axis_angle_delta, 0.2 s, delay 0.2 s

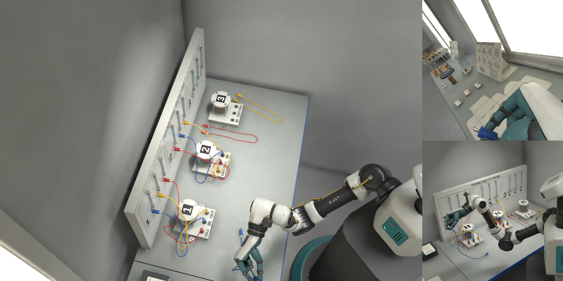R 596 -114 415, 13 88 -46, 98 -17 -5, 4, tips 16 32 125, 16 57 126, 7 45 62, -10 43 56, -22 42 51. Base. Camera 865 98 1762, -26 -46 -85, -86 51 -1

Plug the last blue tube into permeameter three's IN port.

position: 0.0 0.6 0.6; rotation: 0.78 -0.05 0.63 1.5; gripper: 0.0; thumb: 0.2 1.3 -0.4; index: 0.2 -1.4 -0.5; middle: 0.0 0.0 0.1; ring: 0.0 0.0 0.0; little: 0.0 0.0 0.0
base: 0.0 0.0 0.0
